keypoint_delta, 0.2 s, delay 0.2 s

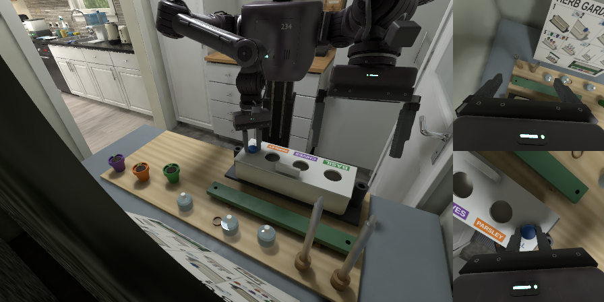R 59 429 589, 2 99 -17, -99 0 -16, 30. L 198 224 302, -15 89 -42, -94 0 33, 110. Base. Camera 549, -4 60 80, 100 6 0

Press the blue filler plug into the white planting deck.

R500501501471499494530500504 L501499501 B500500500
